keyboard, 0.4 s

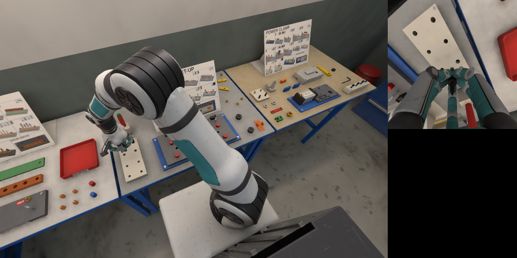R -339 722 396, -1 100 1, -50 -1 87, 13, tips 0 -14 146, 13 -4 147, 8 12 147, -9 12 147, -14 -5 146. Base. Head -23 55. Camera 825, 0 82 57, 100 0 0

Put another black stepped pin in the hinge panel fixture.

> d84 r19 w22 x13 thumb 0 3 -1 index -3 1 -2 middle -2 -3 -2 ring 2 -2 -2 little 3 0 -2
